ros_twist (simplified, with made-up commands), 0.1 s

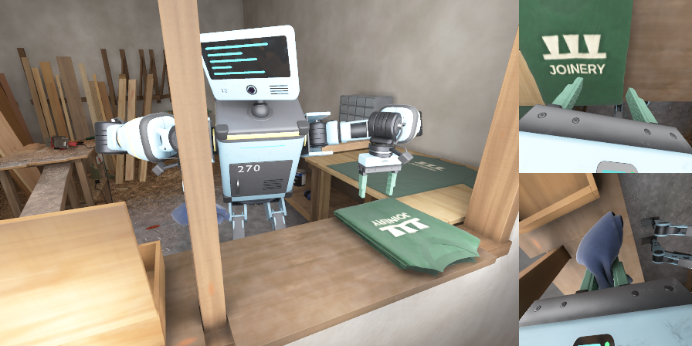R 511 -219 153, 0 0 -100, -100 -6 0, 22. L 446 310 148, 0 1 -100, -1 -100 -1, 78. Base. Camera 1113 -136 477, -93 12 -34, 14 99 -3

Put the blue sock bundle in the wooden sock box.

right_twist: {linear: {x: 0.103, y: -0.207, z: 0.008}, angular: {x: 0.02, y: -0.04, z: 0.07}}
right_gripper: {position: 0.021}
left_twist: {linear: {x: 0.000, y: 0.000, z: 0.000}, angular: {x: 0.00, y: 0.00, z: 0.00}}
left_gripper: {position: 0.078}
cmd_vel: {linear: {x: 0.000, y: 0.000}, angular: {z: 0.00}}
